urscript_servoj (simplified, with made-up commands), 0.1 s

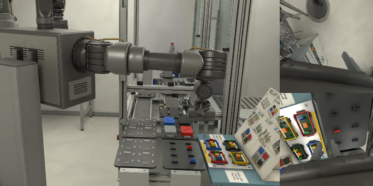R joints 88 69 -104 101 -74 -4 91, 435 -511 82, 1 -1 -100, -50 87 -1, 29. L joints -19 142 49 126 -67 47 168, 375 293 437, 0 0 -100, 0 100 0, 110. Torso joints 935. Base. Camera -732 -928 598, 82 51 -26, 54 -84 2
right: servoj([1.5280, 1.2125, -1.8095, 1.7546, -1.2966, -0.0777, 1.5866])
right: rq_move(188)
left: servoj([-0.3320, 2.4822, 0.8626, 2.2062, -1.1761, 0.8290, 2.9385])
left: rq_move(0)
set_torso([0.935])
set_base([0.000, 0.000, 0.0000])

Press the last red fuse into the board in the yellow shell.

right: servoj([1.5004, 1.2514, -1.8025, 1.8987, -1.2951, -0.1145, 1.6876])
left: servoj([-0.3321, 2.4819, 0.8620, 2.2058, -1.1765, 0.8280, 2.9375])
